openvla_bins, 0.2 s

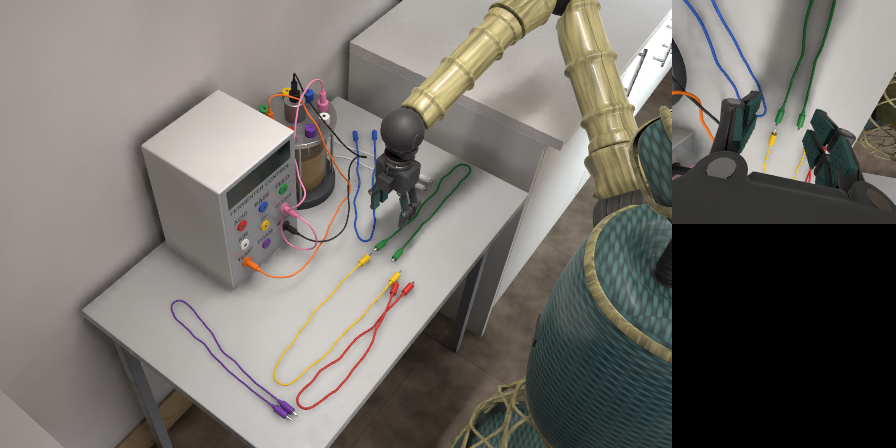R 126 -36 1574, -2 64 77, 75 52 -41, 66. Base. Camera 1283, 2 -65 -76

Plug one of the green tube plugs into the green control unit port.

127 145 146 123 129 135 149 128 128 128
